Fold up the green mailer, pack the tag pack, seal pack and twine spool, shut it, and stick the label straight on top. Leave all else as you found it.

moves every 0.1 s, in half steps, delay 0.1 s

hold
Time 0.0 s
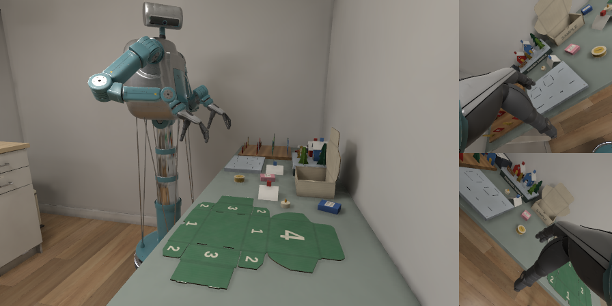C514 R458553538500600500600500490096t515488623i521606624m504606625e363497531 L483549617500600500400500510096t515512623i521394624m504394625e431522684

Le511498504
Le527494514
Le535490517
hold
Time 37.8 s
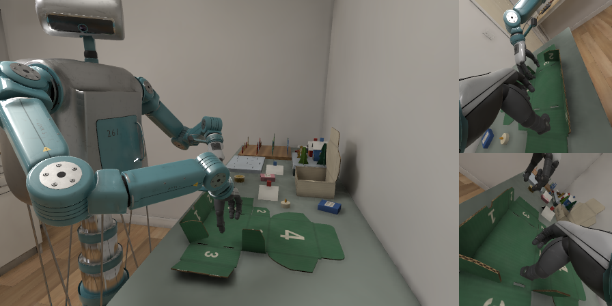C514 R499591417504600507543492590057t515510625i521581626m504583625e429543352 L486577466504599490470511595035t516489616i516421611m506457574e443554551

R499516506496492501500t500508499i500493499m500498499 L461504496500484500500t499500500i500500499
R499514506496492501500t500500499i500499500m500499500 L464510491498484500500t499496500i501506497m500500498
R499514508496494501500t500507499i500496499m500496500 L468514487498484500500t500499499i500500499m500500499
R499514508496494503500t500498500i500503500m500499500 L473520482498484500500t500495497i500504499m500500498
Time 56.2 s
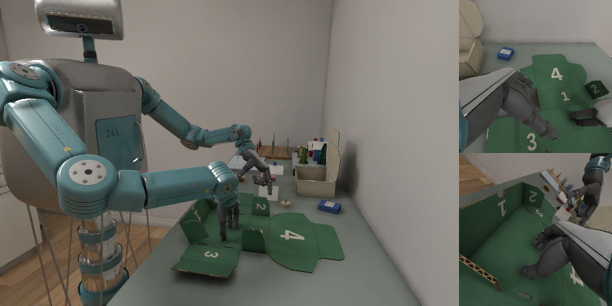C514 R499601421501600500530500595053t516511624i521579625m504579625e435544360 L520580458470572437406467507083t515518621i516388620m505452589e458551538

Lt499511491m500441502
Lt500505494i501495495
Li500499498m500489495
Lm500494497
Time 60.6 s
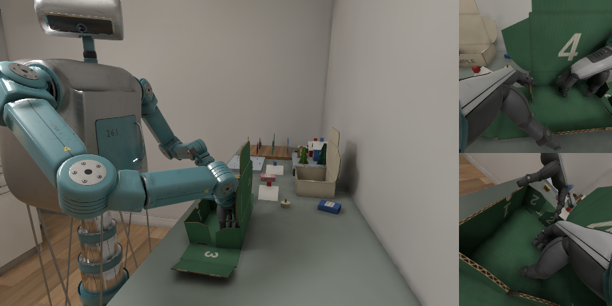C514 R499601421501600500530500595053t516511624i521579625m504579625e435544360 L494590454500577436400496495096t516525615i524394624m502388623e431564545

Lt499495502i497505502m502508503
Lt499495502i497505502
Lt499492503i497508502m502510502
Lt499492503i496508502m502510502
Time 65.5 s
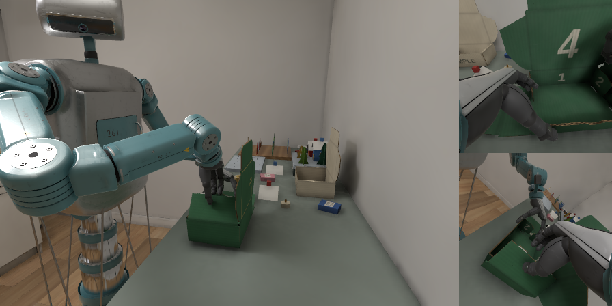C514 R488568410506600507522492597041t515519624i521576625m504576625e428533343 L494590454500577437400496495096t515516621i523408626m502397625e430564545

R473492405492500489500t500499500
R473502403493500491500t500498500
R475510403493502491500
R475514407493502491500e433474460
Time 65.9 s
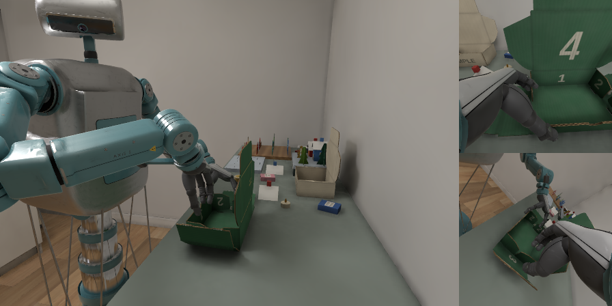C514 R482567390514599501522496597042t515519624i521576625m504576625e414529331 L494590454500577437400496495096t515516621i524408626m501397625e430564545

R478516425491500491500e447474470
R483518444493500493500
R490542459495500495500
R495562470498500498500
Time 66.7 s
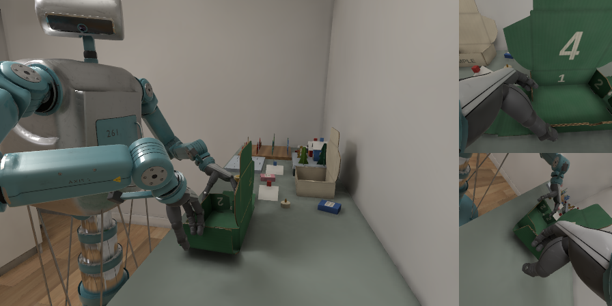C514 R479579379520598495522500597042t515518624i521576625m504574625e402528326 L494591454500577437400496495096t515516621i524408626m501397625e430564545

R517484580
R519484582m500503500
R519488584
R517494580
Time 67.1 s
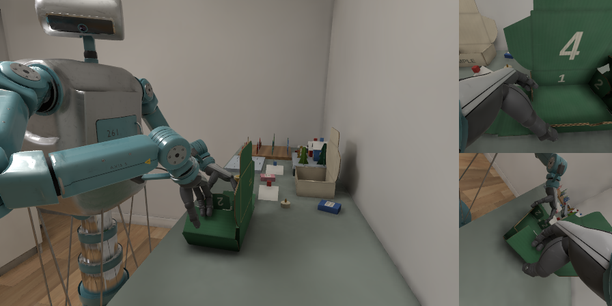C514 R482575396520598495523500597043t515518624i521576625m504576625e412532331 L494590454500577437400496495096t515516621i524408626m501397625e430564545

R512510561
R508526539
R505538521m500499500
R504542512t500501500i500500501m500498500
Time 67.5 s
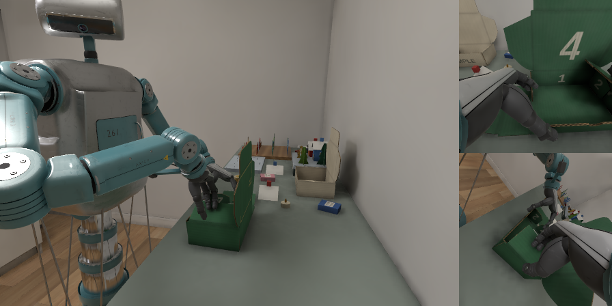C514 R485578408520598495523500597043t515518624i521574625m504577625e420536338 L494591454500577437400496495096t515516621i524408626m501397625e431564545

R501546506t501503500i500499500m500499500
R501546504t501508499i500496500m500498500
R502544500t501516497i500491498m500495499
R501538496t502521495i500487497m500493498e494506501
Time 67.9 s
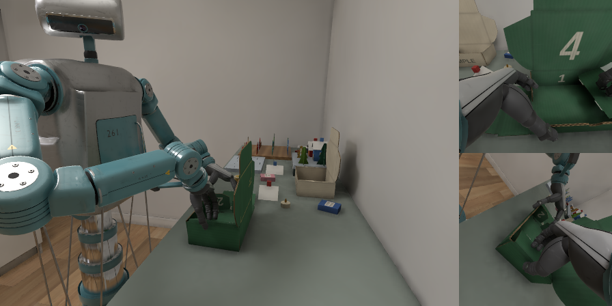C514 R485587409520598495522500597036t515522624i521572625m504575625e419540341 L494591454500577437400496495096t515516621i524408626m501397625e431564545

R499524496t501512497i500492498m500495499
R500510498t500492502i500506502m500500501
Rt500489503i500509503
Rt500488503i501509502
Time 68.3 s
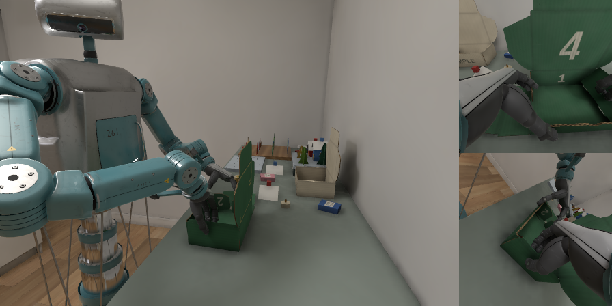C514 R485591408520598495523500597028t515527623i521568625m504571625e419541341 L494591454500577437400496495096t515516621i524408626m501397625e431564545

Rt500495501i501505501
R502504498t500503500i500499500m500498500
R501514496t500508499i500494499m500499500
R499526492t500511498i499491498m500498499
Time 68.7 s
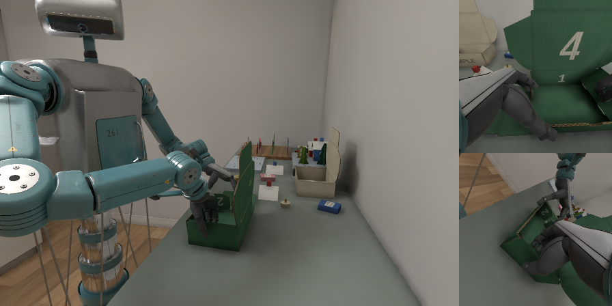C514 R485591409520598495522500597037t515521625i521574626m504571625e419541341 L494591454500577437400496495096t515516621i524408626m501397625e430564545

R497530492
R495526493t500506499i500495499m500499500 Li498487498m503497501
R491524493 Li498486498
R491522493
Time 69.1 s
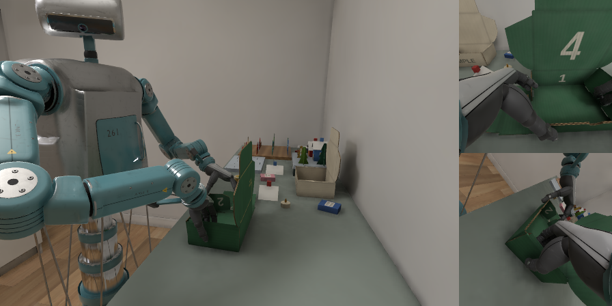C514 R485596408521598496522500597025t515529623i521569625m504570624e417543341 L494590454500577437400496495096t515516621i524406626m502396625e430564545

R491516497494502499500t501503499i500496500m500499500 Lt500496503i497493498
R491512497487502496500t501504499i500495500 Li496494498
R494508499489502498500t501506498i500493499m500497499 Lt500497502i496494498m503504501
R498506498t501507498i500492498 Li495494498
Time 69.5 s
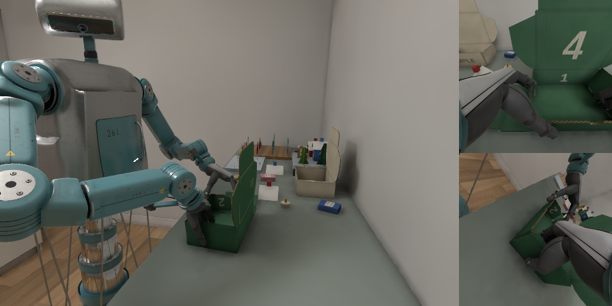C514 R483598407522597490524504597023t515531623i521569625m504569625e416543341 L494591454500577437400496495096t515513623i524396625m502390624e431564545

Rt501508498i500492498m500497499 Li495494497m504506501
R500500500500500500500t502508498i500492498 L502500500500500500500
Rt502509498m500498500 Li494494497m504508501
Rt502510497i500491498m500498500 Lm505508502
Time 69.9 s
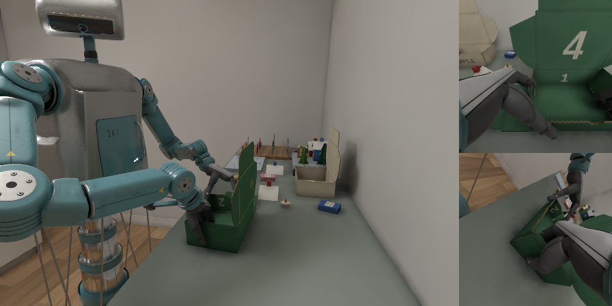C514 R483598407522597490524505597020t515531623i521567625m504567624e416543341 L494591454500578437400496495096t515514622i523396625m502390624e430564545

Rt501511497m500498500 Lm505509502
Ri500490498m500497499 Lt500497501i494493497
Rt501511497 Li494492496m506510502
R502502500498500500500t501512497 Lm506511502
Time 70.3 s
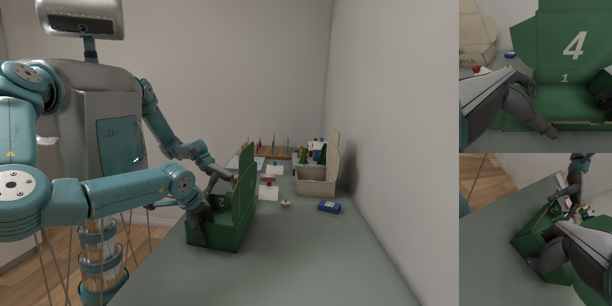C514 R483598407522597490524505597019t515532623i521566625m504565624e416543341 L494590454500578437400496495096t515514622i522396625m502389624e431564545

R500504500490500502500 Lt500497501i494492496m506512502
R500506502484500502500 Lm507513502
R501508504485502504500 Li493492496m507514502
R501508504486504504500 Lt500497501i493491496
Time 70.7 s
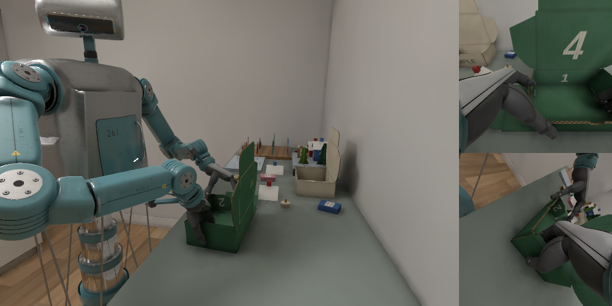C514 R483599407521596484524511596017t515533623i521565625m504565624e418543342 L494590454500578437400496495096t515513623i522395625m502389624e431564545

Lt500496501m507515502
Rt502512496i499492498m500498500 Lm508516502
Li492490495m508517502
Lm508518503
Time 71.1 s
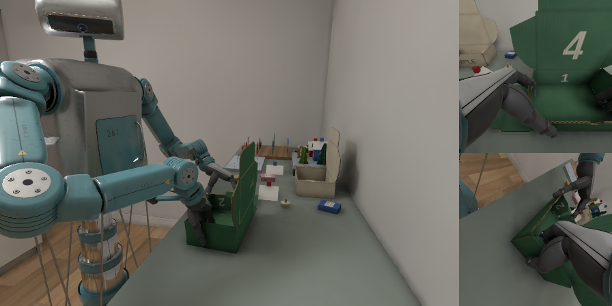C514 R483599407519596478526517595015t515533623i521563624m504563623e420544344 L494590454500578437400497495096t515512623i522396625m502389624e430564545

Li492489495m508519503
Lt500499501m508520503
L500502498i492488494
L500502498502500502500t500498501i491489495m509523503
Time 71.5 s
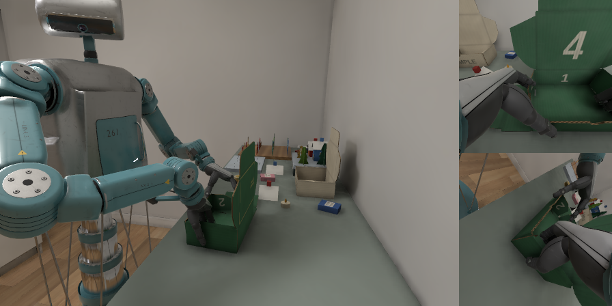C514 R483599407519596478526517595015t515533623i520563624m504563624e420544344 L494590454501578437400497495096t515512623i522396625m502389624e430564545

L495504495516500498500t500503499i491483490m509518501
L493506491530502495500t500504498i490481489m509518500
L494506491536502494500t500505498i490482489
L497506492538500494500t500503498i490484489m508520500
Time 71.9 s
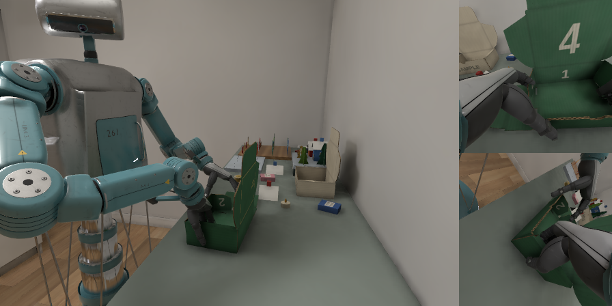C514 R483599407519596478526517595014t515533623i520563624m504563624e420544344 L493591454503586450400501495096t515515622i522391622m504386623e432565542

L499506494538500494500t500501499
L499494496534500495500m507522501
L500456498520500497500i491487493m507522502
L501422496506502499500t500497502i497488495m504513503e541486479
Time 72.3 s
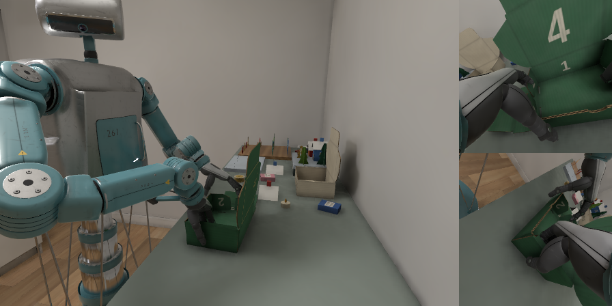C514 R483599407519596478526517595014t515534623i520563624m504563624e420544344 L493591454508596474400507496096t515517620i520390619m504387622e437567533

L502430489506514501500t500495503i499494499m501507503
L501454482511528502500i499497500m501501500
L500468476512534502500t500494502i499500501m501501500
L500472472512534502500t500495502i499502502
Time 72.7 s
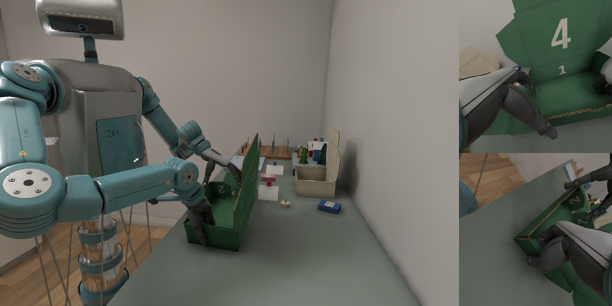C514 R483599407519596478526516595012t515535622i520561624m504562623e420544344 L493578451505598479401507510096t515513623i522389621m502387622e446563529

L501474469512534502500i499503502
Rt502507498i500493498m500499500 L501476469512536502500i500505503
L501478467512536502500t500494501i500506503
Rt502507499 L501482465512534502500t500495500
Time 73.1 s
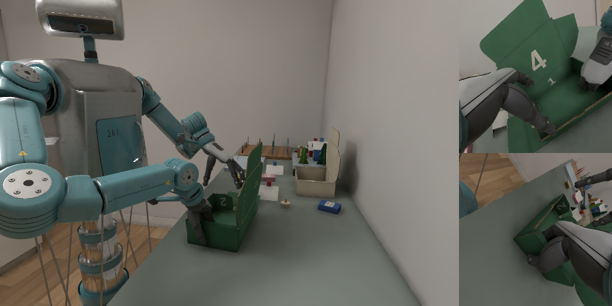C514 R483599407519596478526517595009t515537622i520562624m504562624e420544344 L493573445499599489407503536096t515508624i521392623m504387622e454558525

Ri500492498 L503484465512534502500t500501500i500505502
Rt502508498m500499500 L503486465512534502500t500499500
Rm500498500 L502488463512534502500t500496500i500505501
Rt502509498i500492498 L502490461514534502500t500497500i500503500
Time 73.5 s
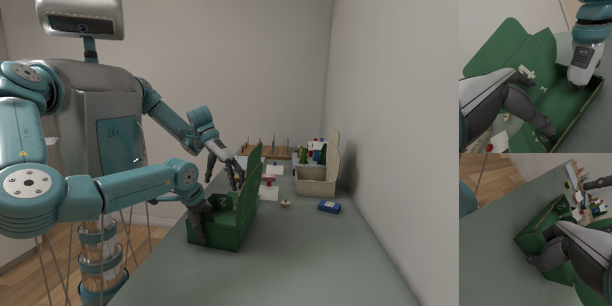C514 R483599407519596478526517595009t516538622i521561624m504561624e420544344 L493569438496600499419497558096t515506625i521398626m504387622e462553518

L502494461514534502500
Rt502509497i500491497 L502496461512534500500
Rt502510497m500497499 L504498461512534500500
L504500463512534502500i500494498
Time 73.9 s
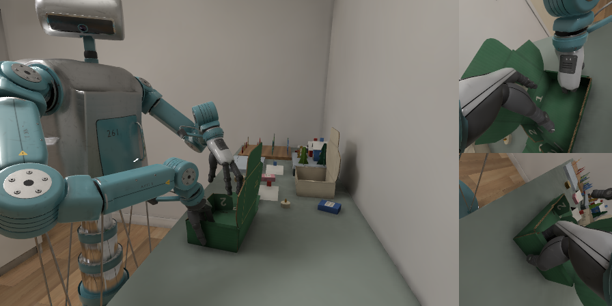C514 R483599407519596478526517595008t516538623i521561625m504561624e420544344 L493568430497599510436490576092t515504625i521405627m504387622e467547510

L502502461512534502500t500500501i500495499m500502501
L502506461512534502500t500489502i500502500m500506501
L502508463512534500500t500500499i500497499m500505503
L502510463514534500500i500499499m500504503
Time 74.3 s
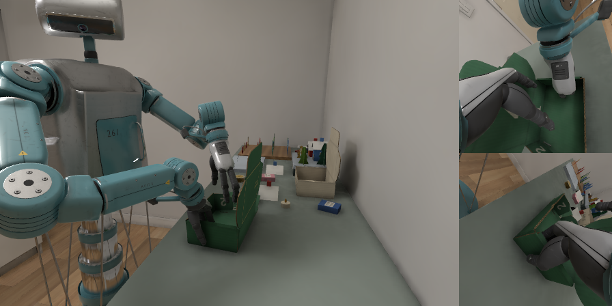C514 R483599407519596478526517595007t516538623i521560624m504560624e420544344 L494569422499598521458481589085t515498627i521404627m504391623e470542501

L503514465514534502500t500505498i500499498m500502502
L503516465512534502500t500499499m500505501
L503520467512534502500t500495500i500503499m500505500
L501522469512534500500t500495500i500505500m500505500e504466459
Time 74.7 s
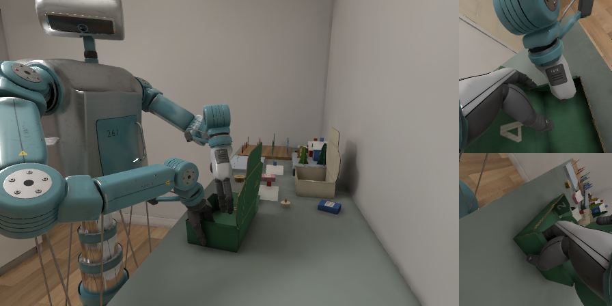C514 R483599407519596478526517595007t516538623i521560624m504560624e420544344 L494572415505595530482471594086t515501624i521404625m504395625e471536491

L502526471512534500500t500495500i500506500m500505500e506460463
L502526475512534502500t500495500i500506500m500505500e502462461
L501524482512534502500t500495500i500506500m500505500e498466460
L500516488512530500500t500495500i500506500m500505500e495470466
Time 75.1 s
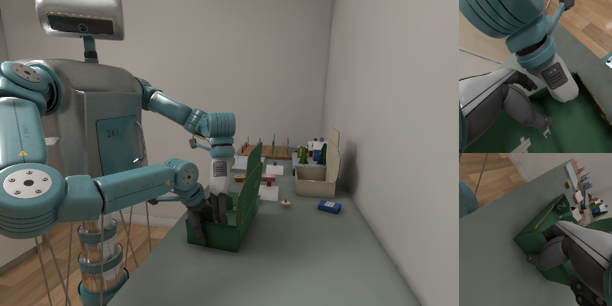C514 R483599407519596478526517595007t516538623i521560624m504560624e420544344 L495577410513592537506462592073t515495624i521411625m504401625e472529482

L499508496506518501500t500496500i501506500m500505500e497484482
Lt500496500i501506500m500505500
L500500500500500500500t500496500i500505500m500505500
Lt500496500i500505500m500505500
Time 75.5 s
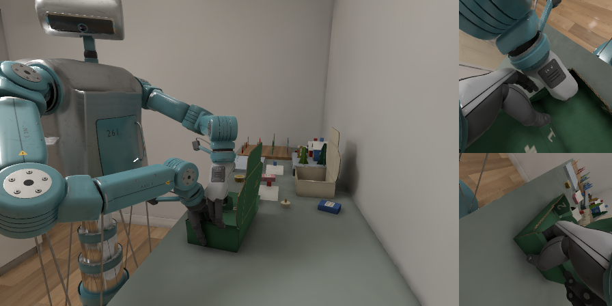C514 R483599407519596478526517595007t516538623i521560624m504560624e420544344 L495579409516590540516458589062t515490624i521418625m504407625e471525478

Li500505500m500505500
Lt500497500i500505500m500505500
Lt500497500i500505500m500505500
Lt500497500i500505500m500505500
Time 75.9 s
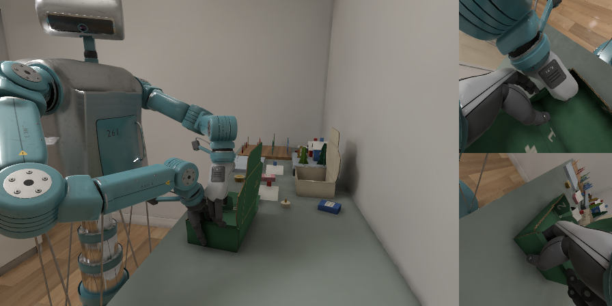C514 R483599407519596478526517595006t516538623i521560624m504560624e420544344 L495579409517590540516458589053t515486624i521423625m504413625e471525478

Lt500496500i500504500m500505500
Li500504500m500505500
Lt500496500i500504500m500505500
Lt500496500i500504500m500505500
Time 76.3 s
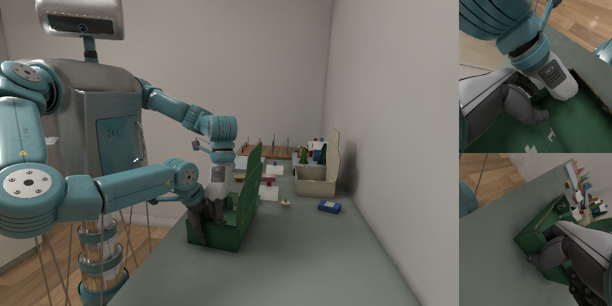C514 R483599407519596478526517595006t516538623i521560624m504560624e420544344 L495579409517590540516458589043t515482624i521429625m505419625e471525478

Lt500496500i500504500m500505500
Rt500509497i499491498 Lt500496500i500504500m500505500
Lt500496500i500504500m500505500
Lt500496500i500504500m500505500
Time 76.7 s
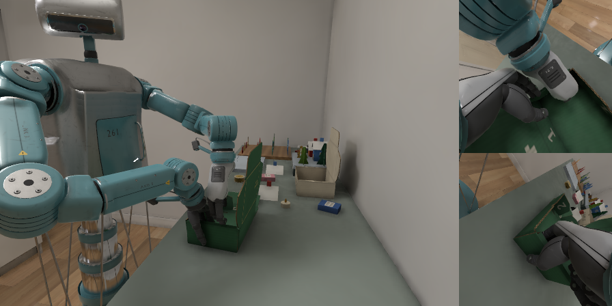C514 R483599407519596478526517595006t516538623i521560625m504559624e420544344 L495579409517590540516458589033t515478624i521434625m505425625e471525478

L500500500t500496500i500504500m500505500
Rt501510497i500491497m501497499 Lt500496500i500504500m500505500
Lt500496500i500504500m499505500
Lt500495500i500505500m499505500
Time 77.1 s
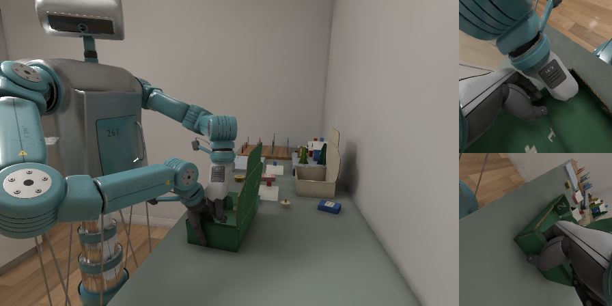C514 R483599407519596478526517595006t515538623i521559625m504559623e420544344 L495579409517590540516458589023t516473624i521439625m505432625e471525478

Lt500495500i500505500m500505500
Lt500495500i500505500m500505500
L500500500t499495500i500505500m500505500
Lt499495500i500505500m500505500
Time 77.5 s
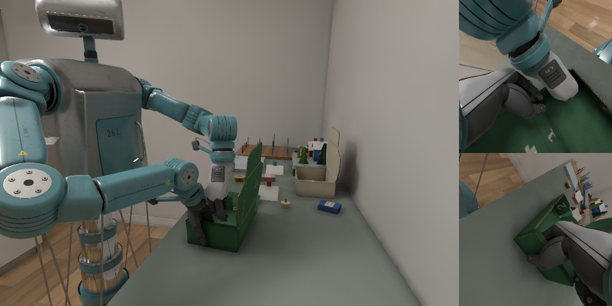C514 R483599407519596478526517595005t515538623i521559625m505559624e420544344 L495579409517590540516458589011t516468625i521444625m504438625e471525478

L498512498500508500500t500495500i500505500m500505500
L493524497500518500500t500495500m500505500e500498498
L493530497500516500500t500495500m500505500e502492500
L500530500t500495500m500505500e502492500
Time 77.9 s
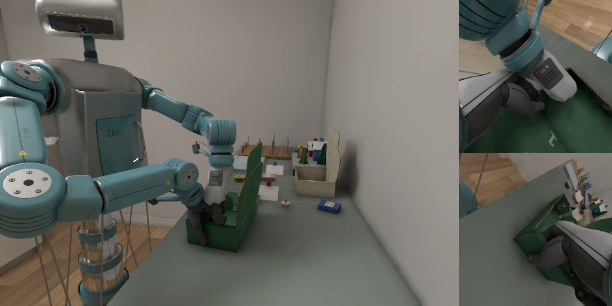C514 R483599407519596478526517595005t515538623i521559625m505558624e420544344 L494582408520590538523458588001t515462625i521449626m504444625e471525477

L500530500t500495500m500505500e498502498
Rt502511497 L501530504t501487496i499508497m500501500e496508499
L501532508t502480491i498513494m500500499e496512501
L502534510t501490496i499505498m500496502
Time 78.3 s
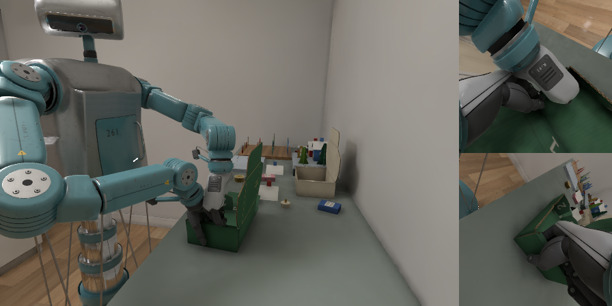C514 R483599407520595478526517595005t515539623i521559625m505559624e420544344 L494585407521591537524459588000t515459625i521451625m504455621e471524477

Ri500490496m500497499 L502532510t501495498i500500499m500493504
Lt501495498
Li501498501m499492505
Lt500494498i501497501
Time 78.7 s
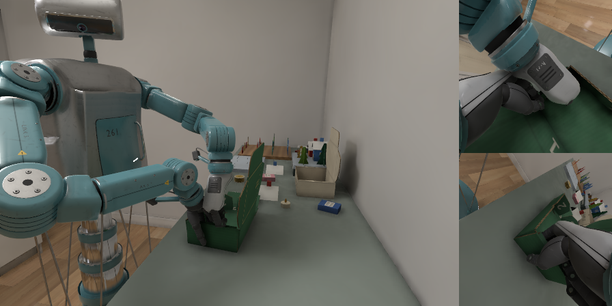C514 R483599407520596478526517595005t515539624i521559625m505559624e420544344 L494586407521591536524460588000t515462625i521454624m505457620e471524477

hold
Lt500494498
Lt500494498i501496501
Li501495502
Lt500495498
Rt503509497i499491497 L502532512
Rt503508497i499492497 L502536512
Rm500498499 L502538512i501494502
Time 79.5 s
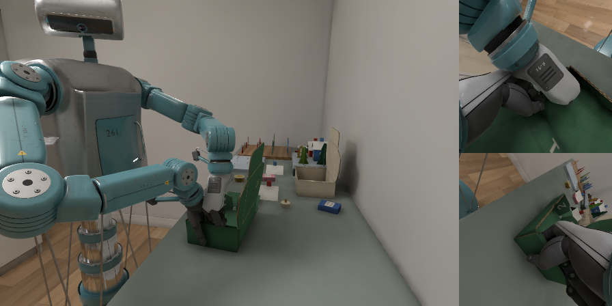C514 R482599407520595478526517595005t515538624i521559625m505559624e420544344 L494586407521591536524460588000t514463624i521455623m505458620e471524477

Rt502508498i499492498 Lt500495498
Rt502507498 Li502493502
Ri500493498 Lt499495498i502492502
Rt503508498
Rm500498500 Li502491503
